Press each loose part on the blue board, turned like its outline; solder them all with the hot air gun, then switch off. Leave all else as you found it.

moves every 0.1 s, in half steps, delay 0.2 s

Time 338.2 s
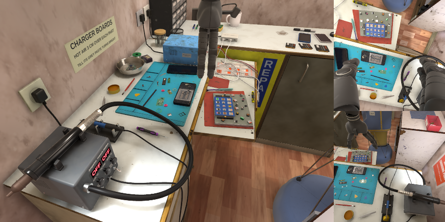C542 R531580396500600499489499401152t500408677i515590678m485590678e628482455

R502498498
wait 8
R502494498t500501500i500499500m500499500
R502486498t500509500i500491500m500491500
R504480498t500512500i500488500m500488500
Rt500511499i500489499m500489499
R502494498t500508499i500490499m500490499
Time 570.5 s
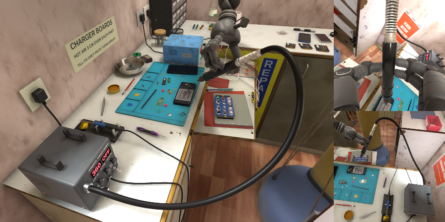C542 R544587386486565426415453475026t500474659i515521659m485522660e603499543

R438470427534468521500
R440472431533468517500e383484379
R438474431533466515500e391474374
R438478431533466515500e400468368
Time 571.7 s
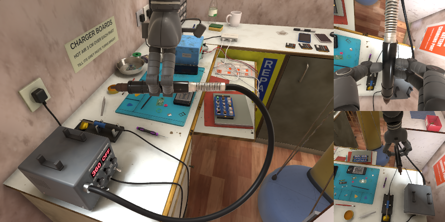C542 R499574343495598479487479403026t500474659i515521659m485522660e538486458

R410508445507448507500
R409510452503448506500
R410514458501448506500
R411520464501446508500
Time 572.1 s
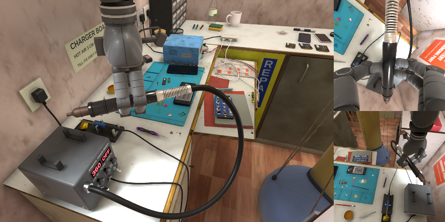C542 R478574328497600491530492405026t500474659i515522659m485522660e534480430

R412524471501446508500
R413528477501446508500e524422358
R415532487501448508500e531440353
R407534499501442508500e536502344
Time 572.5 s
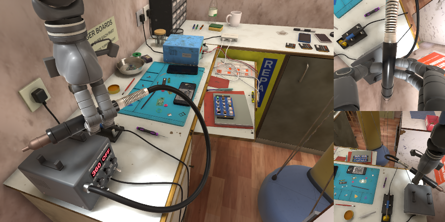C542 R458578320498600491566495425026t500474659i515522659m485522660e534479407

R406534505501442508500e540564342
R431518499499460508500e535578379
R468534501501478506500e526580421
R488530504501488506500
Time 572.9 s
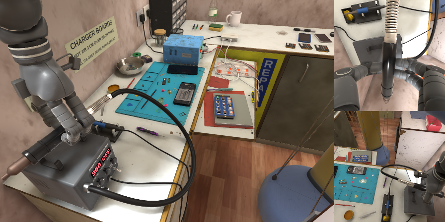C542 R441585318498600491588497453026t500474659i515522659m485522660e540476380

R503522504501496504500
R507512505
R509506503
hold
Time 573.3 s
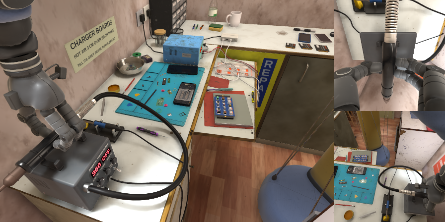C542 R435592318497599490593499463026t500474659i515521659m485522660e543485372

hold
hold
hold
R511496502502500500500
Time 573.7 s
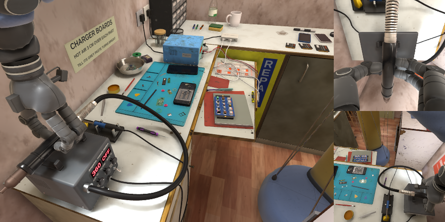C542 R435593318496599491593500463026t500474659i515521659m485522660e543486371

R511496502
R511504502498500500500
R508510509496500503500
R509514509496500503500
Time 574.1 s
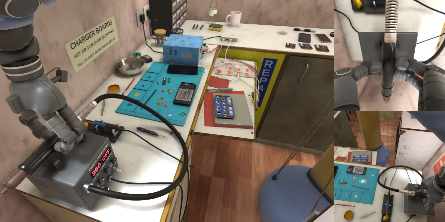C542 R435593318497600491593500463026t500474659i515521659m485522660e543487370

R509512507
R509514503498500500500
R510514498
R508512501
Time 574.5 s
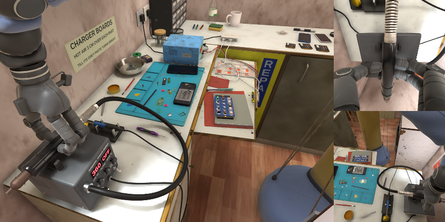C542 R435597319495599489593500463026t500474659i515521659m485522660e541486376

R509510503
R509508503
Rt500514493i500489495
hold
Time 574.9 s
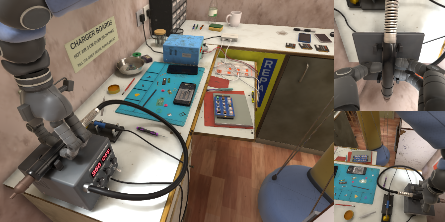C542 R435600319496599488593500463026t500474659i515521659m485522660e541489375

hold
R509500503t500509496i500492497m500493498
Rt500502499i500498499m500498499
Rt500499500i500501500m500501500
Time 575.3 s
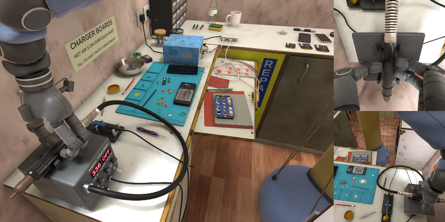C542 R435600319495599488593500463026t500474658i515522659m485522660e542489375

Rt500498500i500502500m500502500
Rt500497500i500503500m500503500
Rt500495500i500506500m500506500
Rt500493500i500507500m500508500
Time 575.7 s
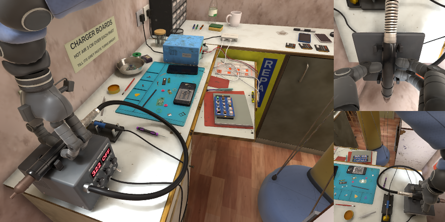C542 R435600319495599488593500463030t500471659i515523659m485524660e542490375

Rt500497500i500506501m500506500
Rm500503500
Rt500501500
hold
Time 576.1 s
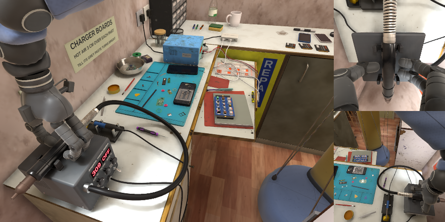C542 R435601319496599488593500463043t500466658i515530660m485531660e542490375

hold
hold
hold
R509484503t500496502i500506504m500505504
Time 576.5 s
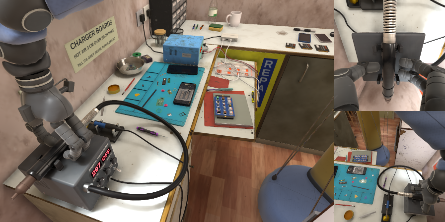C542 R435601319496599488593500463042t500467658i515531660m485532660e542490375

R511470502500498502500t500493509i500514516m500514516
R519458503503492508500t500482517i500521517m500520517
R529454503506482513500t500474515i500525512m500524512e480452562
R537460506509472519500t500475508i500518503m500518503e478456580
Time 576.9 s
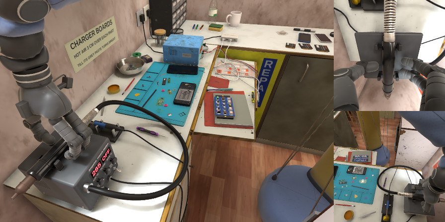C542 R436597318494599489594501465058t500461664i515542671m485542671e541487377

R541474504512466522500t500484502i500514501m500514501e484468577
R542478499514464526500m500508500e490474564
R544478495517462528500t500497499e494474552
R546478497519460529500e498464537
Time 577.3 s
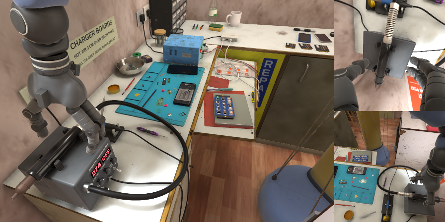C542 R442590320480598493597519486108t500433677i515564678m485564678e536473398

R547486503523460529500t500499500
R543490505524460526500
R541492504526462526500e501488504
R539500504530464526500e501500496
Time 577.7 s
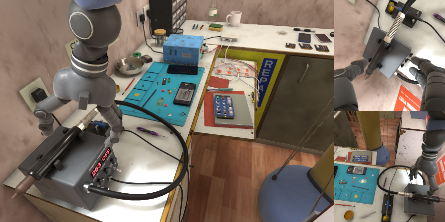C542 R451586320459591499589540520112t500432676i515567678m485566678e535464408

R537504504532466525500e505492479
R537506502535466527500e502504475
R535510505535468527500e495534483
R533520507536470525500e494552485
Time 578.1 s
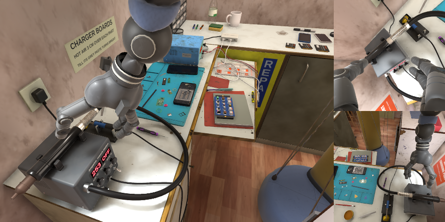C542 R458586321444583504573547549113t500432676i515567678m485567678e536459408

R531524505538470524500e498540464
R529530505540472524500e501542453
R527536504542474524500e502554449
R525546504545476517500e507554440
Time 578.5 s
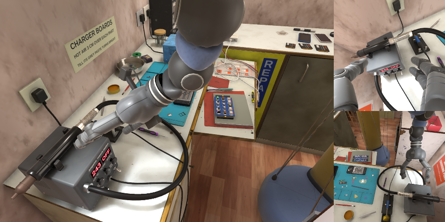C542 R465591323426566509545540580113t500432676i515567678m485567678e536465404

R523554504547474513500
R521566505546474507500e507560452
R517574503545474501500e501580482
R513578504542476495500e497588505
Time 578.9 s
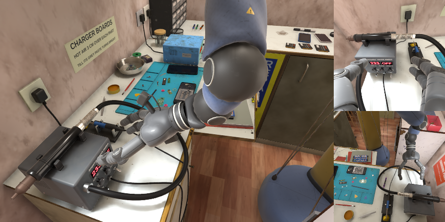C542 R469602324416553512523514596113t500432676i515567678m485567678e537474392

R509572503536480494500e497588517
R506552501524484496500e501564516
R506534501516488497500e504542510
R504516499508494499500e502528510
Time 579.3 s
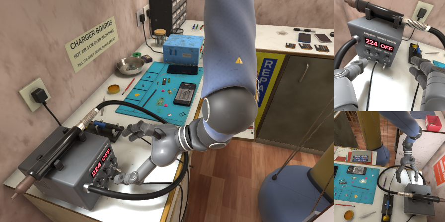C542 R471618325416552514507484599113t500432676i515567678m485567678e537491391

R504506497502498500500e500524514
Re500516512
hold
hold
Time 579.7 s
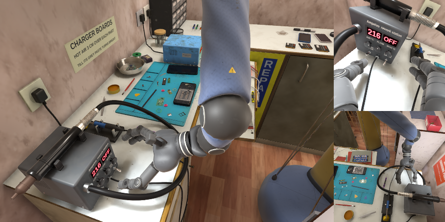C542 R471622325416552513502479598113t500432676i515567678m485567678e537498393

hold
hold
R491494495
R478492491500502500500
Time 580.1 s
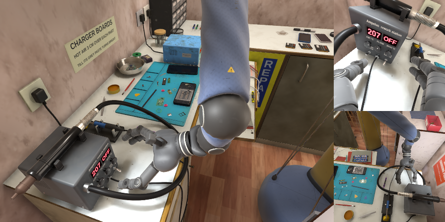C542 R471622325416552513502479598113t500432676i515567678m485567678e537499394

R470492489e503516504
R468494491500502500500e502528514
R474500500e502522512
R482506503
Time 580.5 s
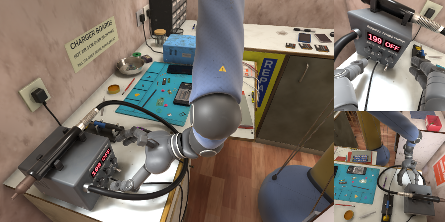C542 R466621323416552514504479598113t500432676i515567678m485567678e537500394

R492510501
R500512500
R502516500
R500516500
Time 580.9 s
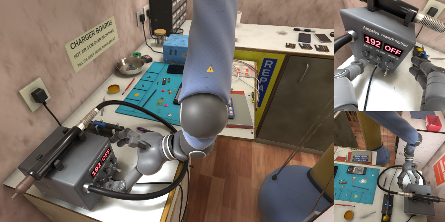C542 R462623324416552514504480598112t500432676i515567678m485567678e537502396

R506506499
R516494499
R524488500
R530480499
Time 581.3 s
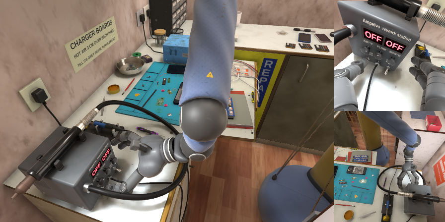C542 R462626324416552514504480598112t500432676i515567678m485567678e537504396

R529478503
R525484504
R517490503
hold
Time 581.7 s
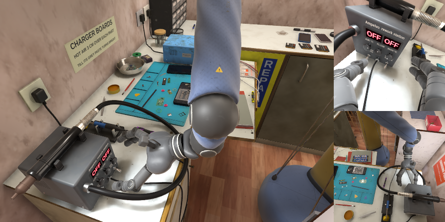C542 R468623324416552514504480598112t500432676i515567678m485567678e537503397

hold
hold
hold
R506486499
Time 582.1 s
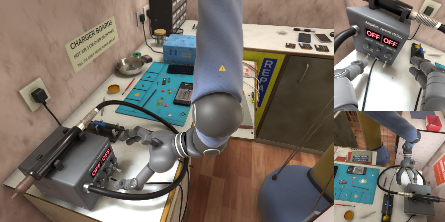C542 R469622325416552514504479598112t500432676i515567678m485567678e537503398

R510474498
R514456500
R518442499
R524426498
R530416497e498442490
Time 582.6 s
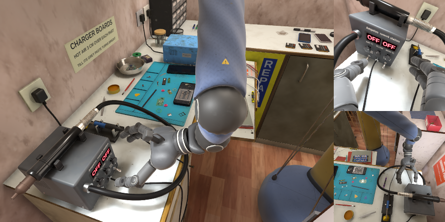C542 R471617325416552514504479598112t500432676i515567678m485567678e536500399

R536414498e502408461
R540416500502502502500e509386444
R539428502e516390445
R533436503e519400444
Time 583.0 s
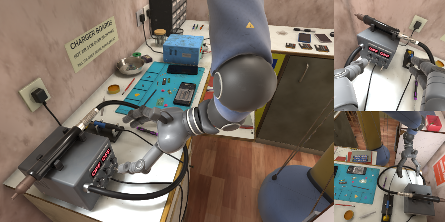C542 R476601325416552513503480598112t500432676i515567678m485567678e536486397

R527462504e518434459
R517470503e512462474
R509484503e506482487
Re501498496
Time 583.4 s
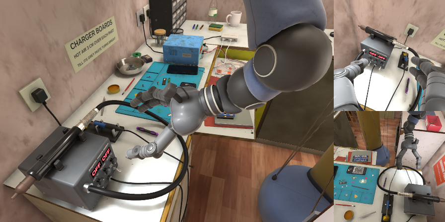C542 R483588326415551514504479598112t500432676i515567678m485567678e539465387

R504498497500502500500
hold
hold
hold
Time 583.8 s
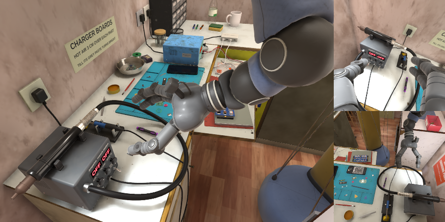C542 R484587326416552515504479598112t500432676i515567678m485567678e540462385

hold
hold
hold
hold
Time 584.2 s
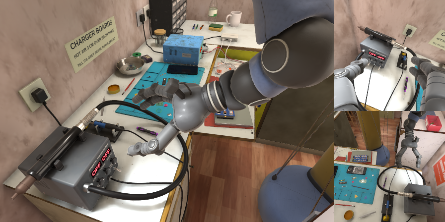C542 R484587326416551515505479598112t500432676i515567678m485567678e540462385

hold
hold
hold
hold
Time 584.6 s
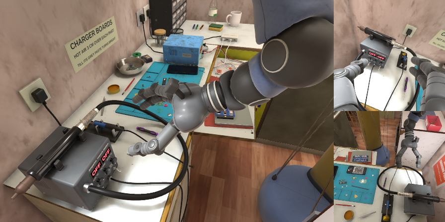C542 R484587326416552515505479598112t500432676i515567678m485567678e540462385

done
